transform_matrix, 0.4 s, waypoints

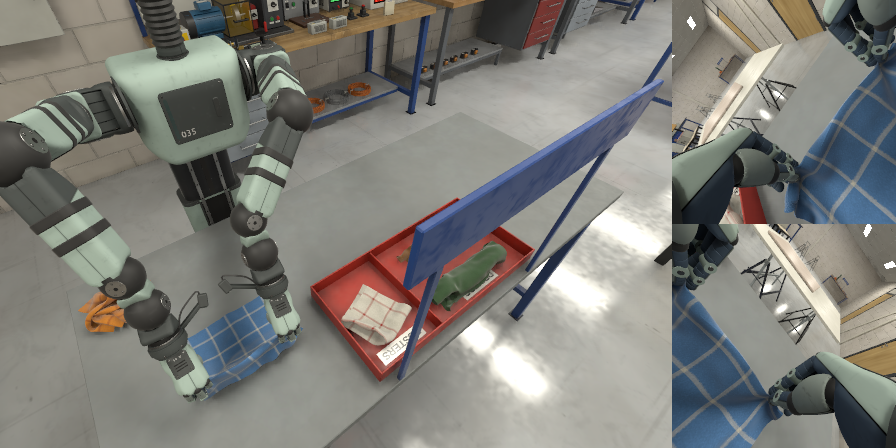R 576 -238 72, -5 0 -100, 100 5 -5, 0, tips 12 36 105, 18 42 105, 4 41 106, -11 38 102. L 574 -63 72, -5 0 -100, -100 8 5, 0, tips 13 -36 106, 18 -46 106, 2 -40 106, -11 -38 102. Base. Camera 922 -155 770, -58 39 -72, 57 82 -1
right matrix: -0.047 0.998 -0.050 0.576 0.999 0.046 -0.004 -0.238 -0.001 -0.050 -0.999 0.072; gripper: 0.000; thumb: 0.012 0.036 0.105; index: 0.018 0.042 0.105; middle: 0.004 0.041 0.106; ring: -0.011 0.038 0.102
left matrix: -0.081 -0.996 -0.047 0.574 -0.997 0.082 -0.004 -0.063 0.008 0.047 -0.999 0.072; gripper: 0.000; thumb: 0.013 -0.036 0.106; index: 0.018 -0.046 0.106; middle: 0.002 -0.040 0.106; ring: -0.011 -0.038 0.102
base: 0.000 0.000 0.000

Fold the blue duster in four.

right matrix: -0.038 0.999 -0.024 0.593 0.999 0.038 0.000 -0.238 0.001 -0.024 -1.000 0.054; thumb: 0.017 0.066 0.089; index: 0.016 0.025 0.097; middle: 0.004 0.031 0.100
left matrix: -0.081 -0.996 -0.027 0.591 -0.997 0.081 -0.005 -0.064 0.008 0.027 -1.000 0.054; thumb: 0.017 -0.070 0.088; index: 0.016 -0.025 0.097; middle: 0.005 -0.030 0.100; ring: -0.011 -0.039 0.102
